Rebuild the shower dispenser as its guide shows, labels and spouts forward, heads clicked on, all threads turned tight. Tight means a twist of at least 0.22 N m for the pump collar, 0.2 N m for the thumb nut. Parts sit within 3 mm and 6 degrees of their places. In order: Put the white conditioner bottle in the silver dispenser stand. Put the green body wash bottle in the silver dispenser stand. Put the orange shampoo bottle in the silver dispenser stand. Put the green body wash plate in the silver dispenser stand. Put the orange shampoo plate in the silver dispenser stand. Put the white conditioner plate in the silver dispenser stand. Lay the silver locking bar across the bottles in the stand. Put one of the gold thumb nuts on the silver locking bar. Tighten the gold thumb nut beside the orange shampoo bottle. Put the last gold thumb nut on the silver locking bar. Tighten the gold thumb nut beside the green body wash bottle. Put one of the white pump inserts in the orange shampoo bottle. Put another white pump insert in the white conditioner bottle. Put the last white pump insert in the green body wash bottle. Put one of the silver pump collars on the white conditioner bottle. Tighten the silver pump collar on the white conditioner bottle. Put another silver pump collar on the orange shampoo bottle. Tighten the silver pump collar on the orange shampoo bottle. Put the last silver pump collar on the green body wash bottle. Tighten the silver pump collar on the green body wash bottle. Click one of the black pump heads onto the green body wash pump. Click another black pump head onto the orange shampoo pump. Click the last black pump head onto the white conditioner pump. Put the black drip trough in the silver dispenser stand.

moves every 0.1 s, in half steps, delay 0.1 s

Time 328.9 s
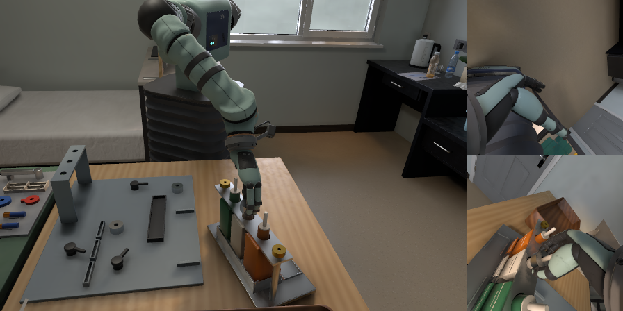C528 R513607392499600499519499402032t512516605i520560606m505562605e458525453 L527665627553510416483404478081t513510603i518411604m503410605e456586685

hold
Rt500499500
hold
hold
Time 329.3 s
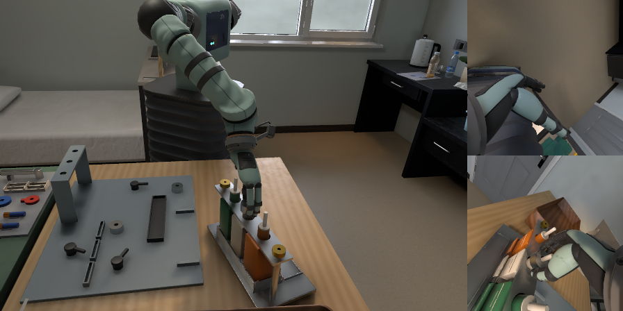C528 R513607392499600499519499402038t512514605i520565606m505565605e458525453 L527665627553510416483404478081t513510603i518411604m503410605e456586685

hold
R501498502
R501500502502500499500m501500500
R480500498
R445500492
R463498486
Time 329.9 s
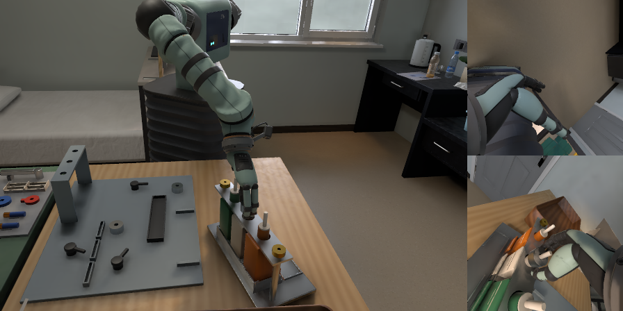C528 R508608391500600500519500402038t512514605i520565606m506565605e454525453 L527665627553510416483404478081t513510603i518411604m503410605e456586685

R528496478e539514499
R576496493e569516502
R589496529e557504505
R552496550t507504500e518488503
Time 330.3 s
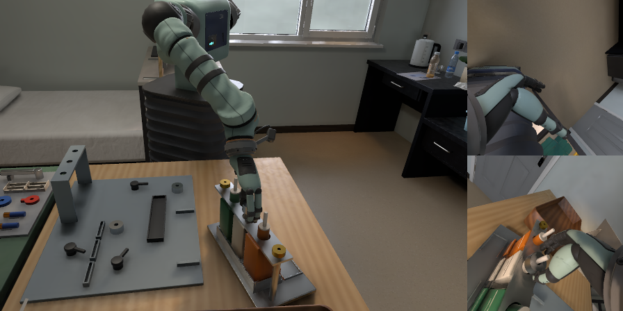C528 R518608391500600500519500402042t508510604i520565606m506565605e464527454 L527665627553510416483404478081t513510603i518411604m503410605e456586685

R477496543
R426498513
R411496475
R447498457t500500501m498492499
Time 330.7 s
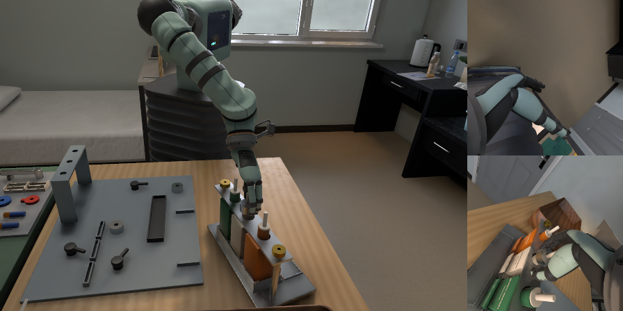C528 R509608393500600500519500402041t513514604i521568606m506567606e454523454 L528665627553510416484404478081t513510603i518411604m503410605e456586685

R523494462t499500500m499497499
R576494490500500500500
R590498531
R554496549t506503500
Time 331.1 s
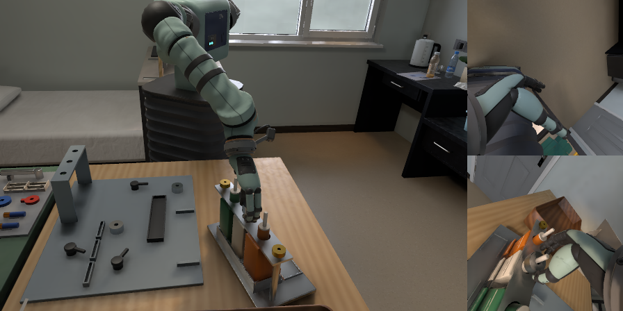C528 R518608391500600500519500402041t509511604i520565606m505564605e464526454 L527665627553510416483404478081t513510603i518411604m503410605e456586685

R476498541t505504500
R423498513t502501500
R410496473t500501500
R447498457
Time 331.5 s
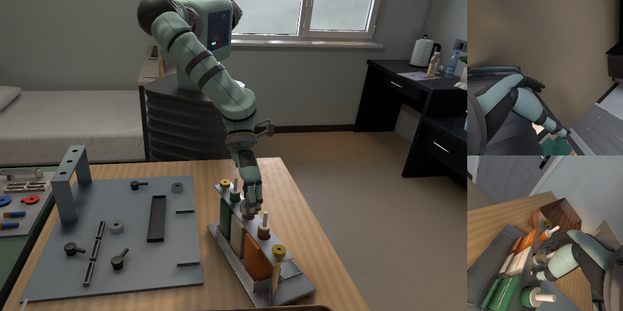C528 R508608393500600500519500402041t513514604i521568606m506567605e454523454 L528665627553510416484404478081t513510603i518411604m503410605e456586685

R523494462
R577494492
R590498531e561504504
R553498547
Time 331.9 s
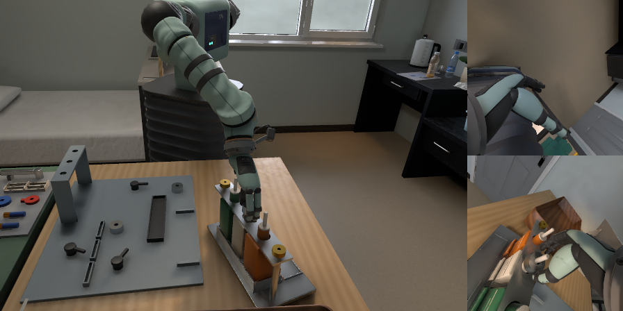C528 R518608391500600500519500402041t509511604i520565606m505565605e464526454 L527665627553510416483404478081t513510603i518411604m503410605e456586685

R476498541t504504501
R426496513t501501500
R410496473
R446498456
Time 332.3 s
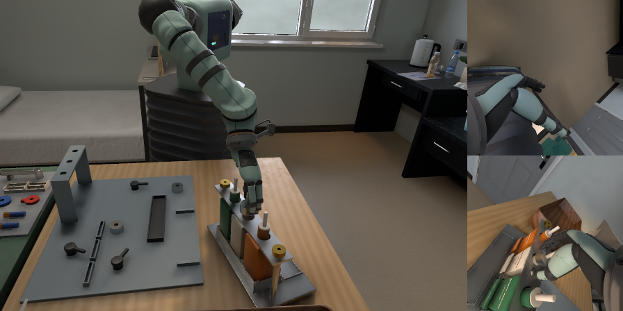C528 R508608393500600500519500402041t513514605i521568606m506567605e455522454 L528665627553510416484404478081t513510603i518411604m503410605e456586685

R523496462
R577496492
R593496532
R554496549
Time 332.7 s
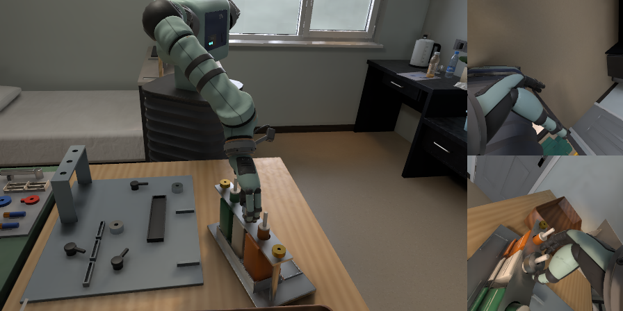C528 R518608391500600500519500402042t509510604i520565606m505565605e464526454 L527665627553510416483404478081t513510603i518411604m503410605e456586685

R476498541t504504500
R423498513
R410496473
R447498457
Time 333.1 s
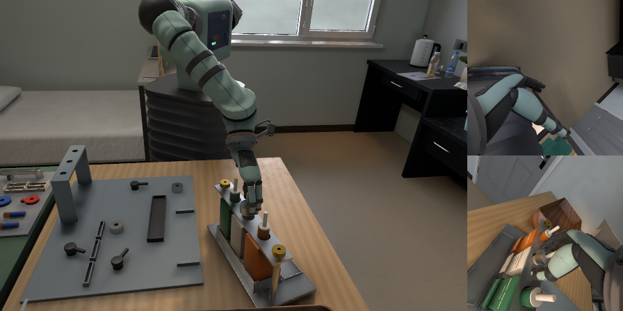C528 R508608393500600500519500402041t513514604i521568606m506567605e455522454 L527665627553510416484404478081t513510603i518411604m503410605e456586685

R523494462
R576494490
R592498530e561502507
R554498549
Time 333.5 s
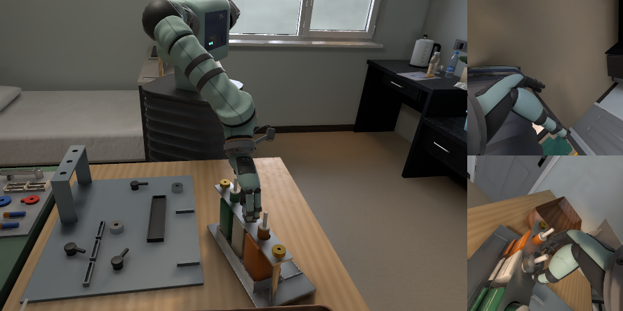C528 R518608391500600500519500402042t510511604i520565606m505565605e465525454 L527665627553509416483404478081t513510603i518411604m503410605e456586685

R477498543
R423496513
R410496473
R446498456m498492499
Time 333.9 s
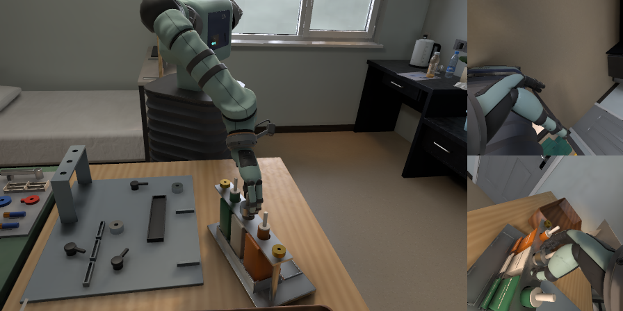C528 R508608393500600500519500402041t513514604i521568606m506567605e456522454 L528665627553510416484404478081t513510603i518411604m503410605e456586685

R523494462m500497500
R577496492
R592498530
R554496549
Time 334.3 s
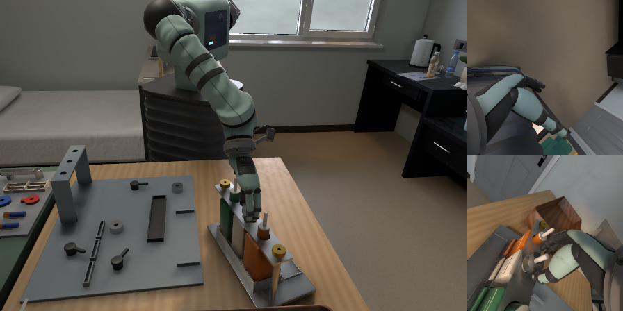C528 R518608391500600500519500402041t510511604i520565606m506564605e465525454 L527665627553509416483404478081t513510603i518411604m503410605e456586685

R477498543m500501500
R423498513
R410496473
R438498465m498492499
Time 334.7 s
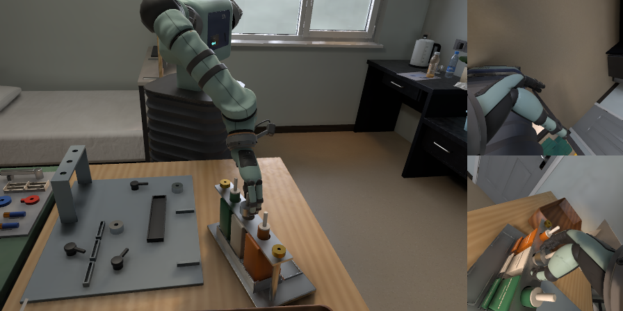C528 R508608393500600500519500402041t513514604i521568606m506568605e456521454 L528665627553510416484404478081t513510603i518411604m503410605e456586685

R501494487
R541494505m500499500
R544496510
R528498506
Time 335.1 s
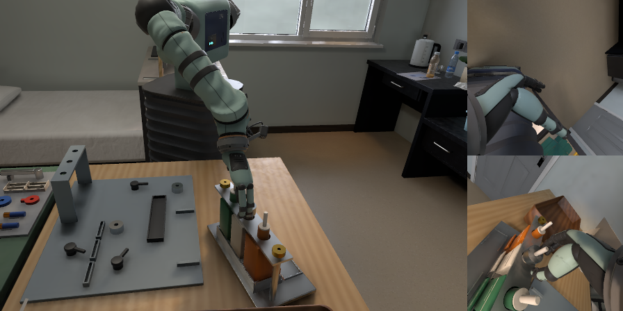C528 R511608392500600500519500402038t513514604i520565606m505565605e459523454 L527665627553510416483404478081t513510603i518411604m503410605e456586685

R511498503
hold
hold
hold
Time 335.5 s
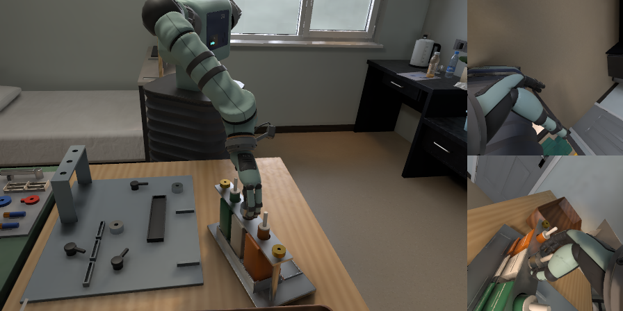C528 R513608392500600500519500402038t513514604i520565606m506565605e460523454 L527665627553510416483404478081t513510603i518411604m503410605e456586685

hold
hold
hold
hold
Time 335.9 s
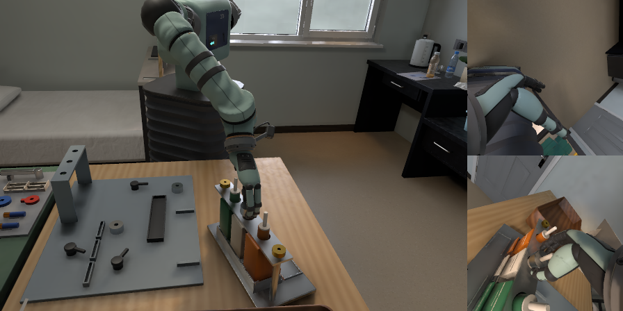C528 R513608392500600500519500402038t513514604i520565606m506565605e460523454 L527665627553510416483404478081t513510603i518411604m503410605e456586685

R503500501
R504502500500496500500
R503500501500476500500
R502496503500456500500
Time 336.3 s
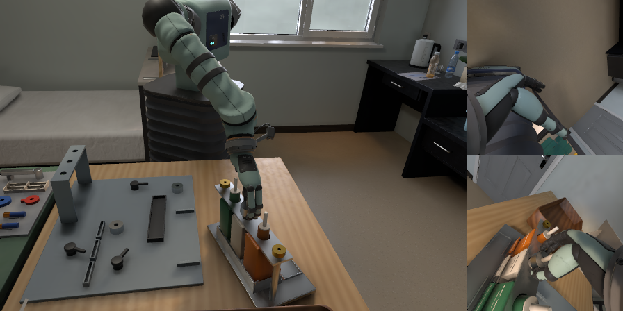C528 R513609391500600500526500404038t513514604i520565606m506565605e460524454 L527665627553510416483404478081t513510603i518411604m503410605e456586685

R499496503500448500500
R497496499500452500500
R498496501499470498500
R500496500499488498500
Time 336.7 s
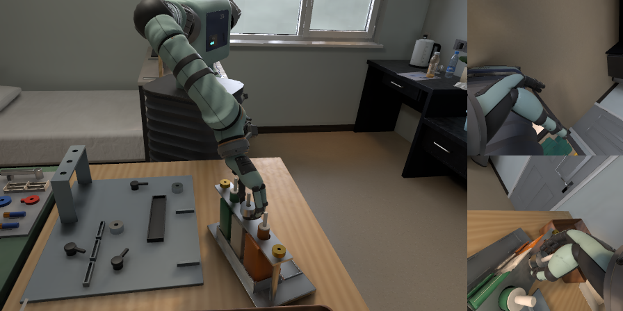C528 R513609391500600500556500417038t513514604i520565606m506565605e455525453 L527665627553510416483404478081t513510603i518411604m503410605e456586685

R501496502500496500500
hold
hold
hold
